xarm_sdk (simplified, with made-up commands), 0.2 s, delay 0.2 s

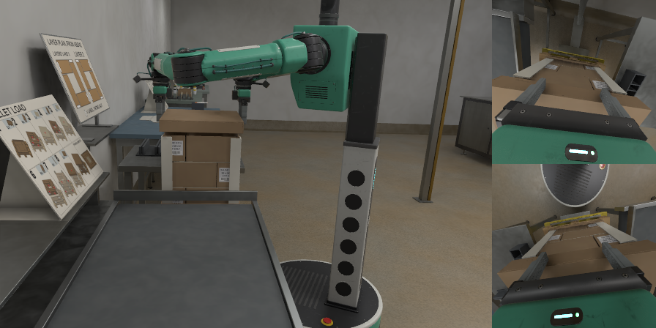R 352 110 1032, 0 -1 -100, -46 89 -1, 110. L 642 263 1033, 1 1 -100, 46 -89 0, 110. Base. Camera -246 1600 1267, 35 -90 -26, -93 -37 4
right.set_servo_cartesian([351.6, 110.0, 1031.9, -179.5, -0.4, -152.3])
right.set_gripper_position(847)
left.set_servo_cartesian([642.1, 262.9, 1032.9, -179.9, -0.8, 27.7])
left.set_gripper_position(850)
base.move(0.0, 0.0, 0.0)

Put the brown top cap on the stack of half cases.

right.set_servo_cartesian([356.5, 113.1, 1024.2, -179.6, 0.3, -152.2])
right.set_gripper_position(846)
left.set_servo_cartesian([637.8, 260.3, 1022.7, -180.0, -0.1, 27.5])
base.move(0.0, 0.1, 0.0)
